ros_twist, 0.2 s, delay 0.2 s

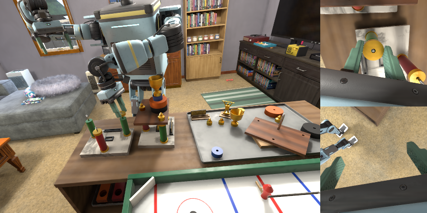R 361 -266 1200, 13 22 -97, 88 -47 1, 110. L 523 93 950, 2 21 -98, 100 -10 0, 34. Base. Camera 1020 423 1301, -82 -25 -52, -23 97 -10

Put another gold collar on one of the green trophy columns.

right_twist: {linear: {x: 0.000, y: 0.000, z: 0.000}, angular: {x: 0.00, y: 0.00, z: 0.00}}
right_gripper: {position: 0.110}
left_twist: {linear: {x: 0.000, y: 0.000, z: -0.040}, angular: {x: 0.00, y: 0.00, z: 0.00}}
left_gripper: {position: 0.032}
cmd_vel: {linear: {x: 0.000, y: 0.000}, angular: {z: 0.00}}
